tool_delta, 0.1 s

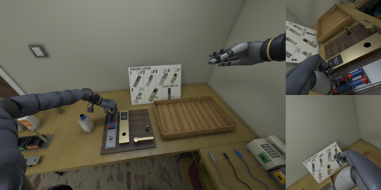R 259 174 398, -78 53 34, 50 19 85, 96, tips 15 -12 123, 21 106 124, 4 106 125, -13 107 122, -28 104 102. L -205 600 471, 0 100 -1, -96 0 -29, 1, tips 15 -34 124, 16 -56 126, 6 -44 72, -10 -41 63, -21 -39 57. Camera 1472, 0 67 74, 100 0 0

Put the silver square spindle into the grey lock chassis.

R499500499500500500500 L524472491502509472509t500504500i499492499m500500502r500499502l500500502
